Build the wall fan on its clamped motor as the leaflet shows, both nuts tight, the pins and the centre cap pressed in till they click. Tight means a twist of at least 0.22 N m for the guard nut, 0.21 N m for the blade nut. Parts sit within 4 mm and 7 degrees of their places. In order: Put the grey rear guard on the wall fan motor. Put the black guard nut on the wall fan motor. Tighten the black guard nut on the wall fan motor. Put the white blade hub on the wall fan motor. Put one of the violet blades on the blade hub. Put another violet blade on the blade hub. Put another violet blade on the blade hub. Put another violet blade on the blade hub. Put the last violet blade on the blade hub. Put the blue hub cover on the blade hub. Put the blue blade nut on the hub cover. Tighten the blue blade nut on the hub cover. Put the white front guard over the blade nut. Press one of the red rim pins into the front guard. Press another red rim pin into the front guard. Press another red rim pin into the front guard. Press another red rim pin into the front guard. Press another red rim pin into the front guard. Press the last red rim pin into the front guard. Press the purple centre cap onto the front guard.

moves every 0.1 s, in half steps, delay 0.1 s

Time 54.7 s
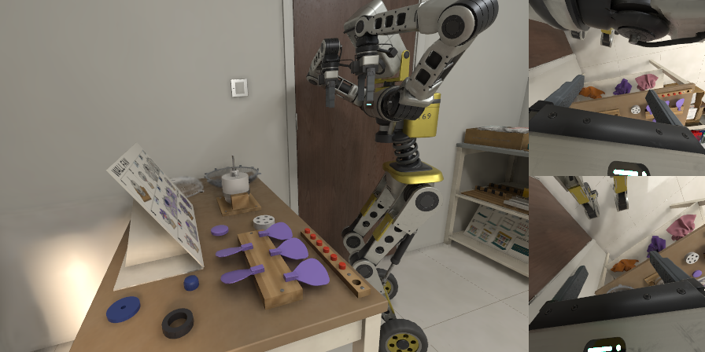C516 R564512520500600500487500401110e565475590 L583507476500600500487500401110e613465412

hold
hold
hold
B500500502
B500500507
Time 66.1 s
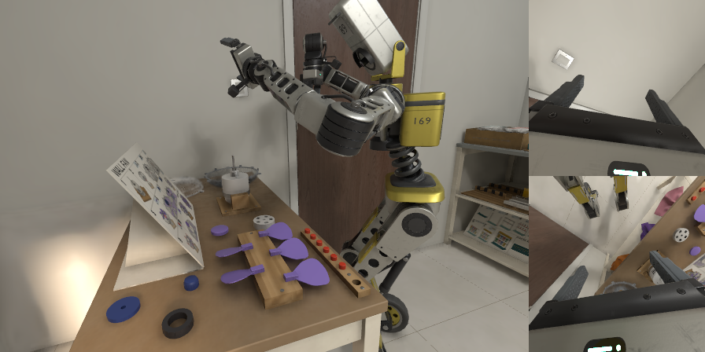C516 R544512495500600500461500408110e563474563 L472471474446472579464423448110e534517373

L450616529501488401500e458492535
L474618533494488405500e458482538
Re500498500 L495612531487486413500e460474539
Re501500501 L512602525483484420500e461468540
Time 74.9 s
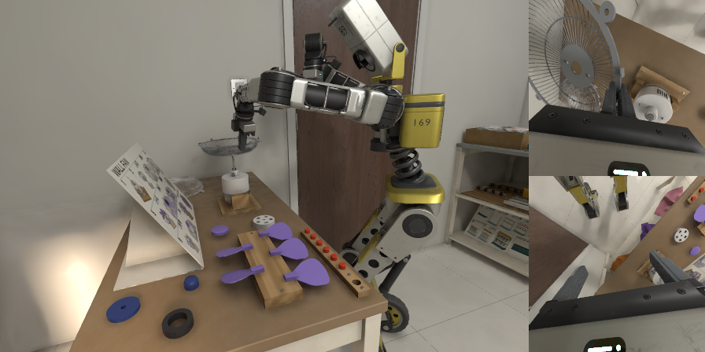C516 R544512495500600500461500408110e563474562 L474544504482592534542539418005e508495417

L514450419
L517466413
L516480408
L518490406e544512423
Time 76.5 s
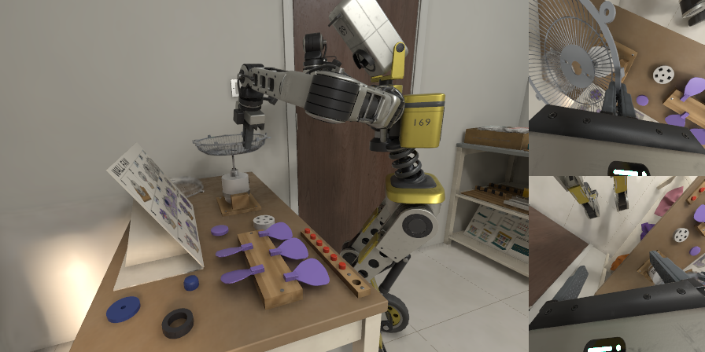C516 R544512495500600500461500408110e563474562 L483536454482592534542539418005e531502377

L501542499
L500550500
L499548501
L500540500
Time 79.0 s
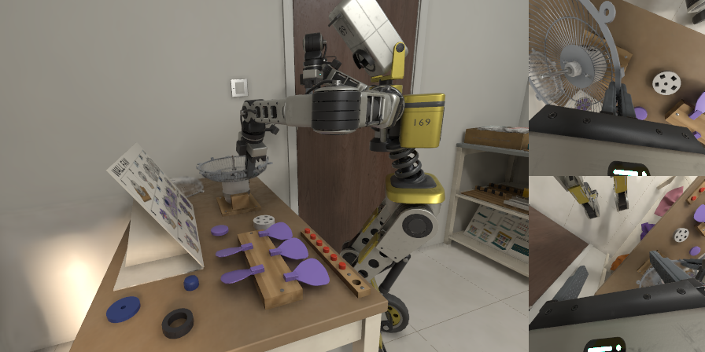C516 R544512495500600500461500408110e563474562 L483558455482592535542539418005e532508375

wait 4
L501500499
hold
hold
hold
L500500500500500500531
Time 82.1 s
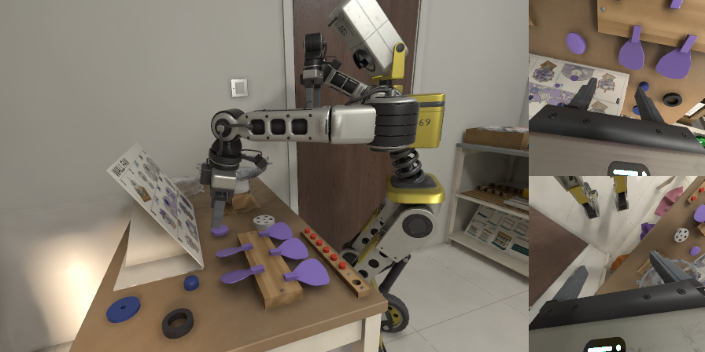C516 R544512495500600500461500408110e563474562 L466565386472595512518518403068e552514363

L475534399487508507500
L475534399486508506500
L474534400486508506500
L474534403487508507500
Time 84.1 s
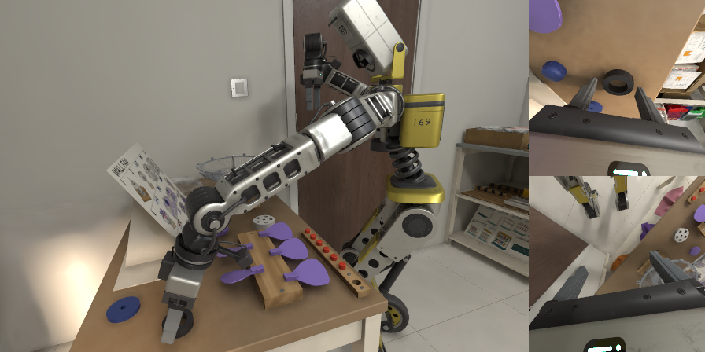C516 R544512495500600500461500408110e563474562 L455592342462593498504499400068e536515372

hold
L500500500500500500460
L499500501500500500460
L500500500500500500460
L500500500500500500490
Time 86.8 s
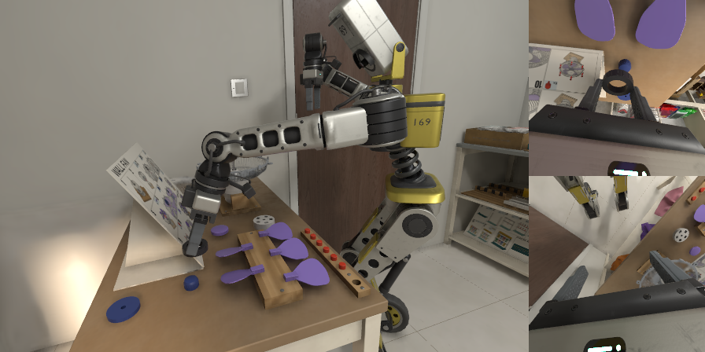C516 R544512495500600500461500408110e563474562 L458571377463592492521500402050e547512365

L506460595500488500500
L508460596500486500500
L508460596501486499500
Re501500501 L506460595501488499500e455478526
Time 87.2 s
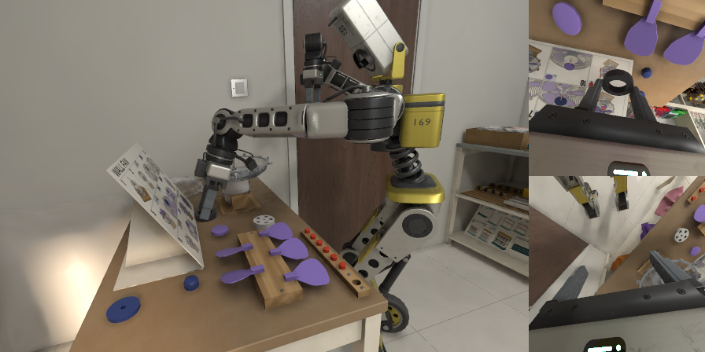C516 R544512495500600500461500408110e563474562 L459563395464592488530499405050e543511368

L506460595500488500500e451472534
L506458595500486500500e449472539
L508462596501486499500e447468546
L508462596500488500500e447468552
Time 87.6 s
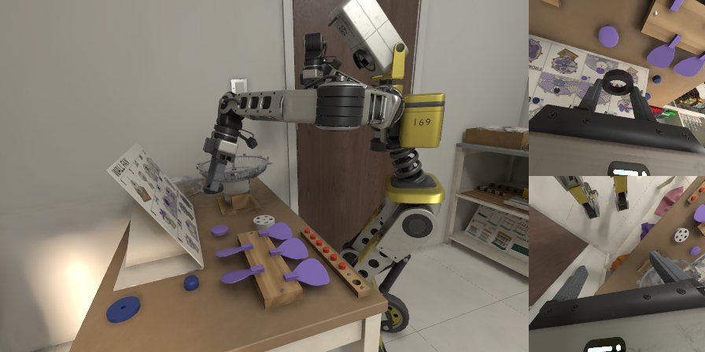C516 R544512495500600500461500408110e563474562 L461552419465593484541500409050e529504378

L508464596500488500500
L509470597501488499500
L508474602500488500500
L508478602500488500500
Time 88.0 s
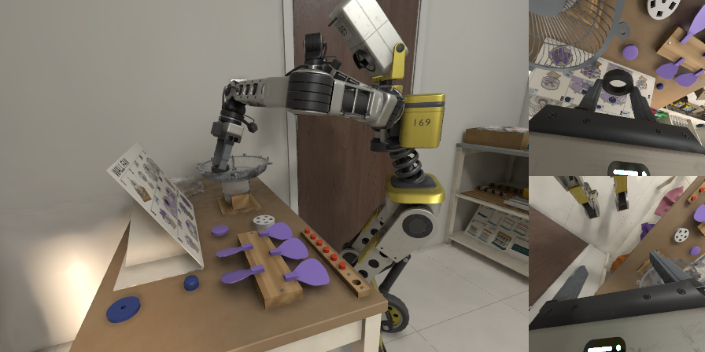C516 R544512495500600500461500408110e563474562 L463546438467593481548499412050e520499388

L508480602500486500500e459470586
L508482602500486500500e465472588
L508486602500488500500e469482593
L509498597501488501500e476488591
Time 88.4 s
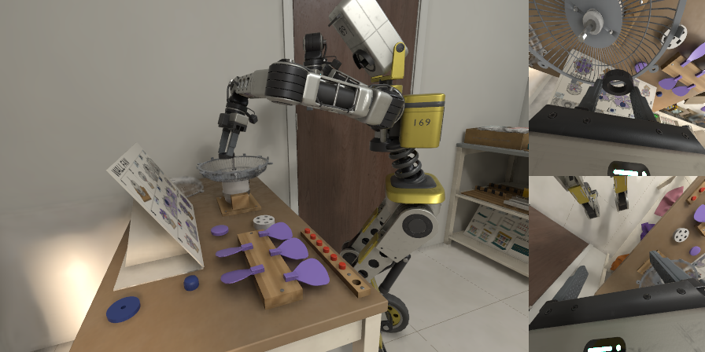C516 R544512495500600500461500408110e563474562 L465541461469592477557499418050e511493407

L507532573501486501500
L505564544500486500500
L500570517500490500500
L499558504
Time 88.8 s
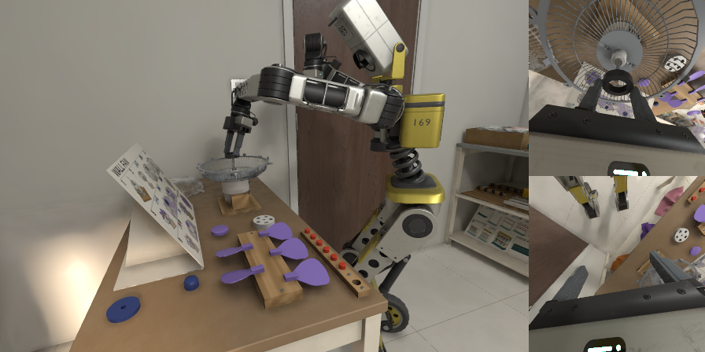C516 R544512495500600500461500408110e563474562 L467547477472592474566499424050e507494424

L500532500
hold
L500500500
hold
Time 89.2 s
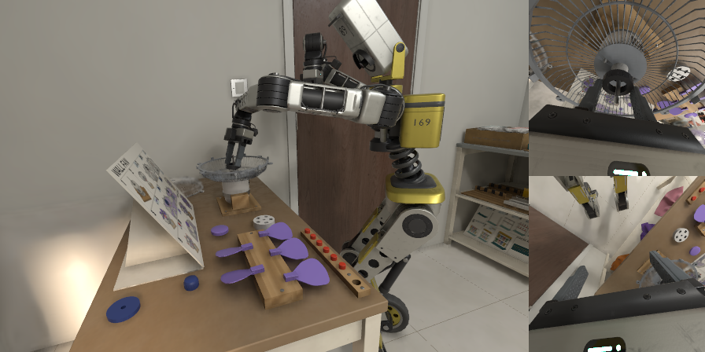C516 R544512495500600500461500408110e563474562 L466555478472592474567499426050e506498424

hold
L503504500
L504508498
L501512499
L500516500
L500518500
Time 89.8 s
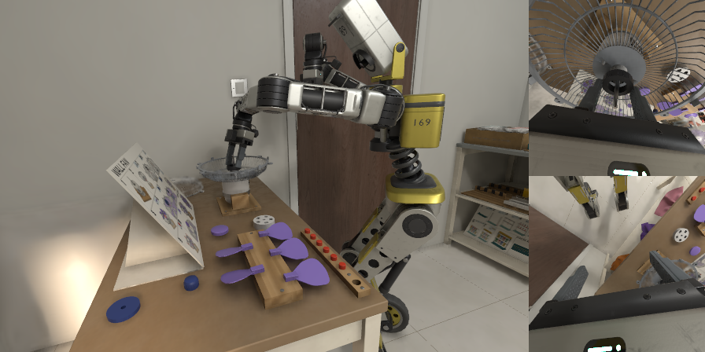C516 R544512495500600500461500408110e563474562 L467557478472592474567499426050e505499424

L501516501
L500510500
hold
hold
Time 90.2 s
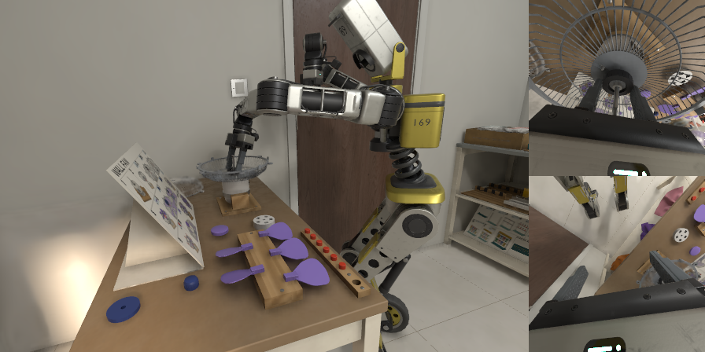C516 R544512495500600500461500408110e563474562 L467560478472592474567499426050e505500424

L501502499501498499512
hold
L500500500500500500500
hold
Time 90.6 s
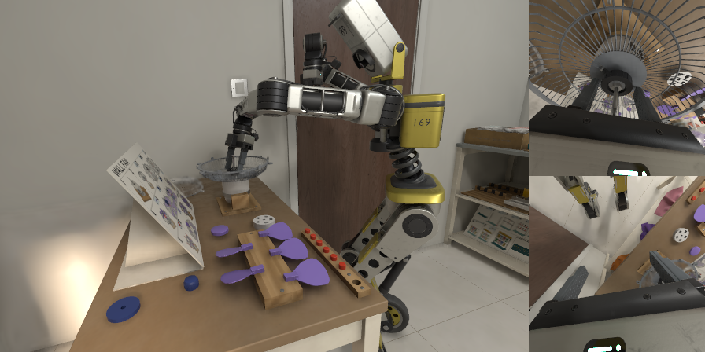C516 R544512495500600500461500408110e563474562 L467560478473593474567499426062e505500424

L500500503506500494500
L500502503514500486500
L501504501521500478500e504504476
L503502503525500474500
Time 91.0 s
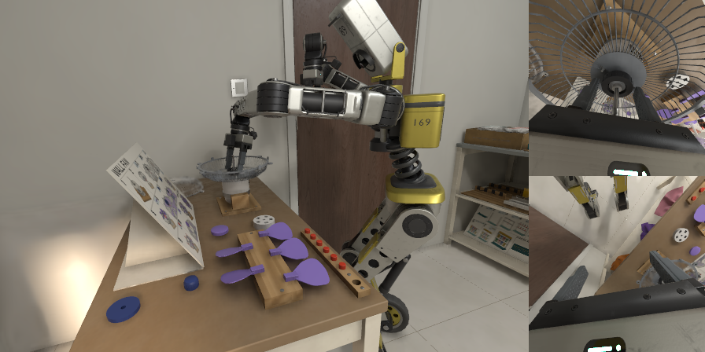C516 R544512495500600500461500408110e563474562 L467561478482597483567500426062e506501422

L503502503525500474500
L504502504524500475500
L503502503518476484500
L501500501508434494500
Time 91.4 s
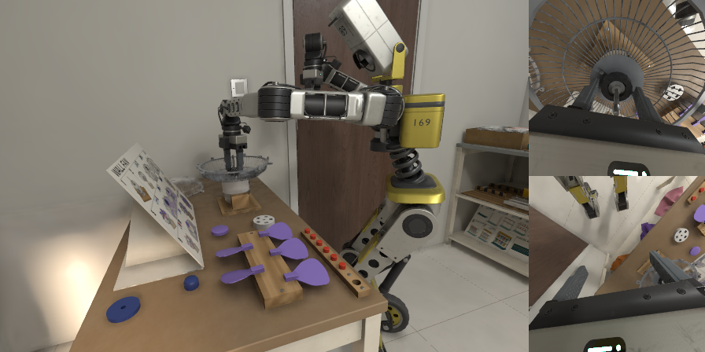C516 R544512495500600500461500408110e563474562 L468561479498600498569500428062e506504418

L500500500501408499500e500498500
L499500499500400500500
L500500500500422500500
L501500499500462500500
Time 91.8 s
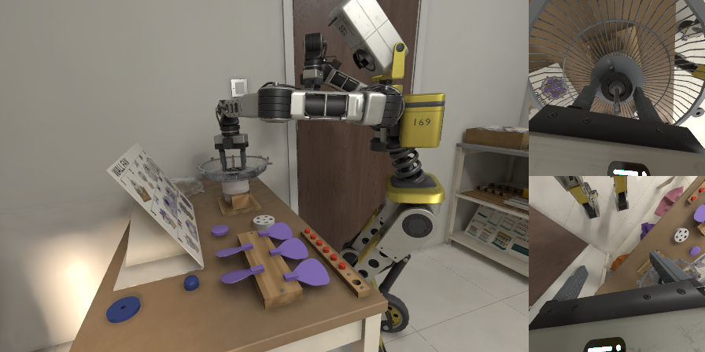C516 R544512495500600500461500408110e563474562 L468561479500600500600500491062e506504417

L500500500
hold
L500500500500502500460
L500500500500500500460
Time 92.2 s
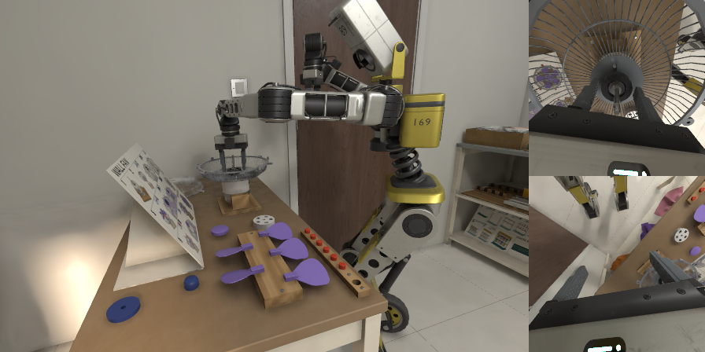C516 R544512495500600500461500408110e563474562 L468561479500600500600500495051e506504417

L500500500500500500460
L500500500500500500490
L500500500500500500490
L500500500500500500490
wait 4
L501500499500544500500e500496500
L501500499500588500500
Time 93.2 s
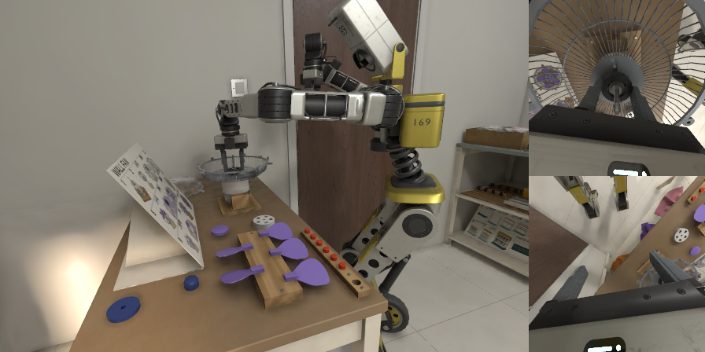C516 R544512495500600500461500408110e563474562 L468561479500600500598500482050e506504417

L500502500500600500500
L500502500500600500500e500502500
L500502500500602500500
L501502499500602500500
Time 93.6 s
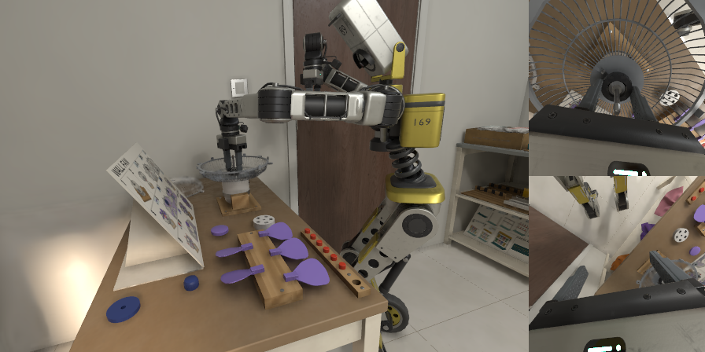C516 R544512495500600500461500408110e563474562 L468561479500600500565500424050e506505418

L501500499500602500500e500500500
L501500499500602500500
L501500499500602500500
L501500499500602500500
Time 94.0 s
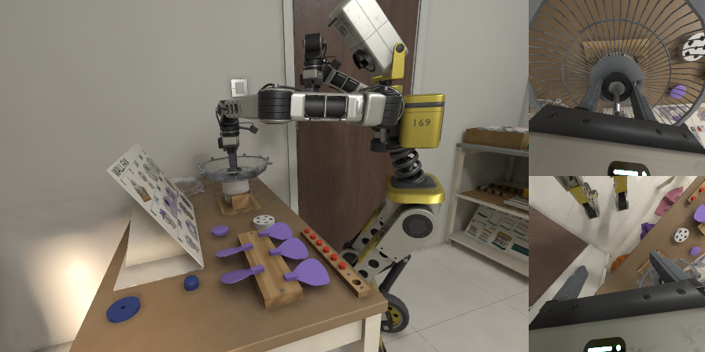C516 R544512495500600500461500408110e563474562 L468561479500600500493500400050e506505417

L501500499500600500500e499500501
L501500499500600500500
L501500499500602500500
L501500499500602500500e499502501
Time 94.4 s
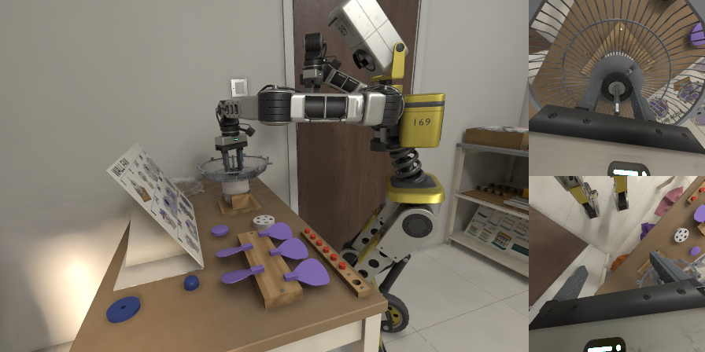C516 R544512495500600500461500408110e563474562 L468561479500600500419500442050e506506417

L501500499500602500500
L501500499500602500500
L501500499500602500500e500498500
L501502499500602500500
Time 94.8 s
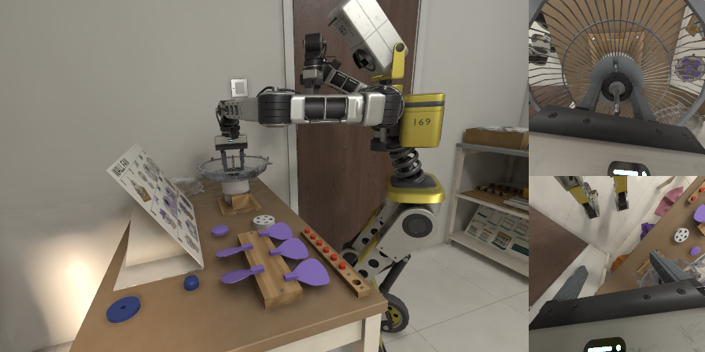C516 R544512495500600500461500408110e563474562 L468561479500600500401500516050e506507417

L501502499500600500500
L501502499500600500500
L501500499500602500500e500498500
L501500499500602500500
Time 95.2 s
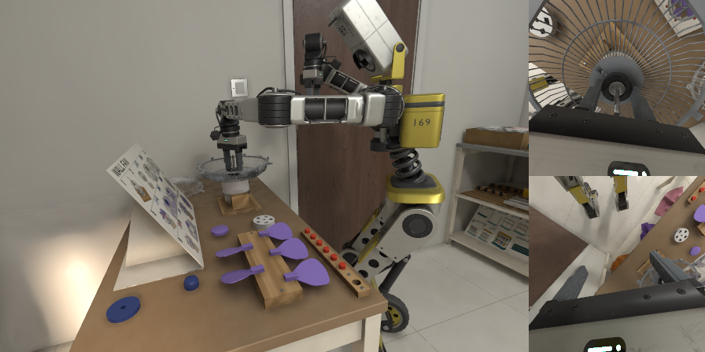C516 R544512495500600500461500408110e563474562 L468562479500600500433500574050e506507417

L501500499500602500500
L501500499500602500500
L500500500500602500500e501496499
L500500500500602500500
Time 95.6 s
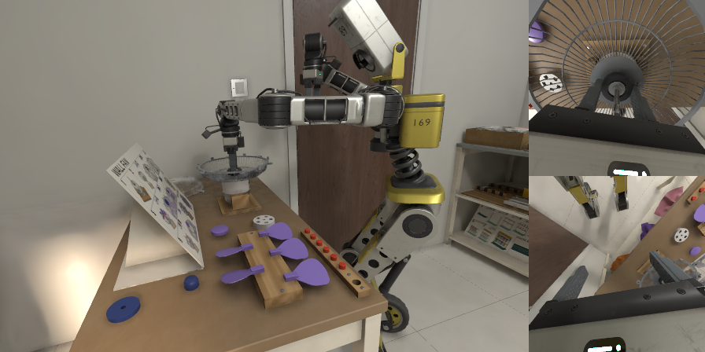C516 R544512495500600500461500408110e563474562 L468562479500600500505500600050e506508417

L500500500500602500500
L500500500500594500500
L500500500500558500500
L500500500500520500500
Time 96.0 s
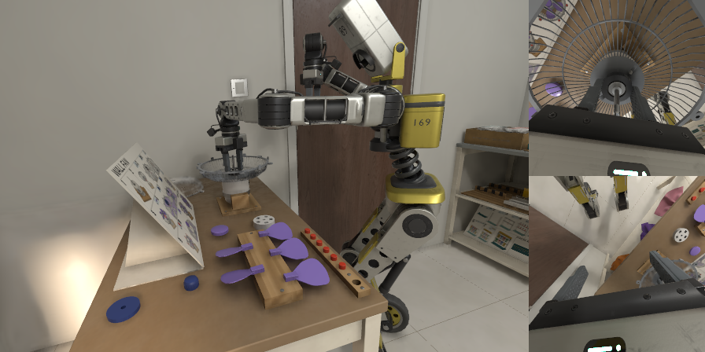C516 R544512495500600500461500408110e563474562 L468562479500600500571500571050e506508418

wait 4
L501500499
hold
hold
L501500499500500500512
hold
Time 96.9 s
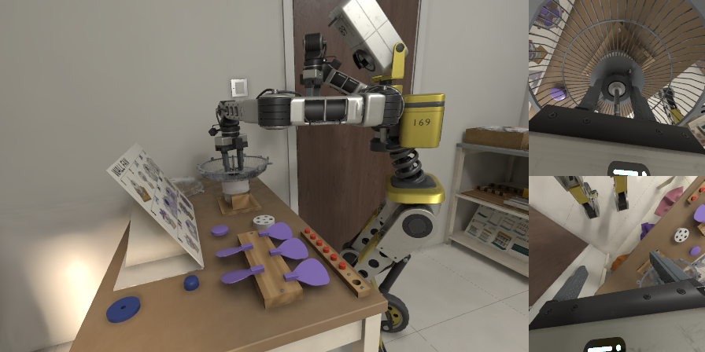C516 R544512495500600500461500408110e563474562 L468562479500600500571500570050e506508417

hold
hold
L500500500500476500500
L500500500500434500500e501492499
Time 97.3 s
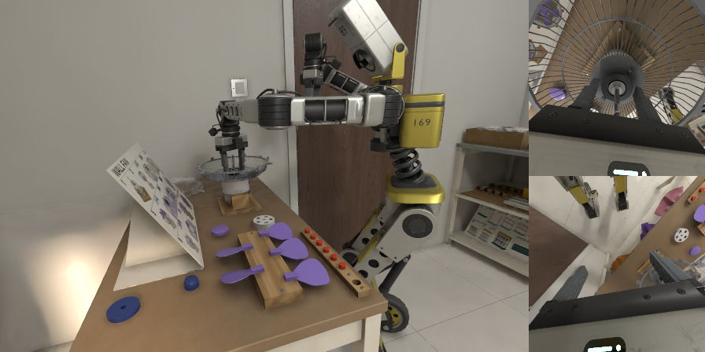C516 R544512495500600500461500408110e563474562 L468562479500600500570500572062e506508417

L500500500500408500500
L500500500500400500500
L500500500500398500500
L500500500500398500500e500496500
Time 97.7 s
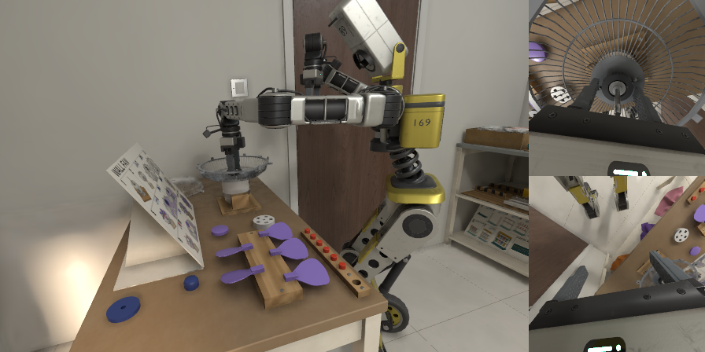C516 R544512495500600500461500408110e563474562 L468562479500600500498500600062e506508417

L500500500500398500500
L500500500500396500500
L500502500500396500500e501494499
L500500500500398500500
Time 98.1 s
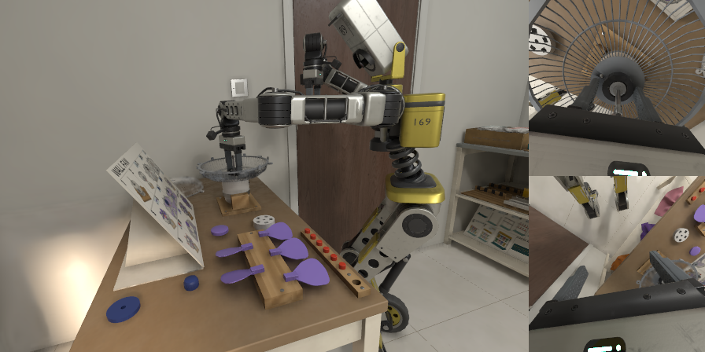C516 R544512495500600500461500408110e563474562 L468562479500600500435500576062e506508417

L500498500500398500500
L500500500500398500500
L500500500500398500500
L500500500500398500500e499492504
